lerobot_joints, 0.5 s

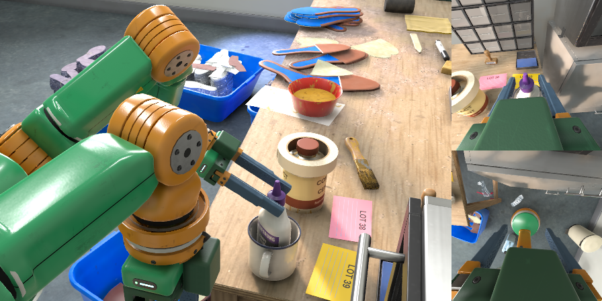R joints 131 2 -99 71 -49 97 -112, 329 14 260, 0 0 -100, 0 -100 0, 80. L joints 134 29 117 124 113 84 23, 354 400 148, 88 -1 -47, 0 -100 1, 48. Torso joints 690. Camera 463 -280 691, -23 80 -55, 96 28 1
{"right_j1.pos": 131.2, "right_j2.pos": 1.6, "right_j3.pos": -99.3, "right_j4.pos": 70.6, "right_j5.pos": -48.7, "right_j6.pos": 97.0, "right_j7.pos": -111.8, "right_grip.pos": 100, "left_j1.pos": 134.1, "left_j2.pos": 28.8, "left_j3.pos": 117.3, "left_j4.pos": 123.7, "left_j5.pos": 113.0, "left_j6.pos": 84.0, "left_j7.pos": 22.6, "left_grip.pos": 60, "t1.pos": 690.4}

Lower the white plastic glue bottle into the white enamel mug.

{"right_j1.pos": 131.2, "right_j2.pos": 1.7, "right_j3.pos": -99.2, "right_j4.pos": 70.6, "right_j5.pos": -48.7, "right_j6.pos": 97.0, "right_j7.pos": -111.8, "right_grip.pos": 100, "left_j1.pos": 139.4, "left_j2.pos": 24.3, "left_j3.pos": 107.3, "left_j4.pos": 127.0, "left_j5.pos": 106.1, "left_j6.pos": 87.6, "left_j7.pos": 26.7, "left_grip.pos": 60, "t1.pos": 690.4}
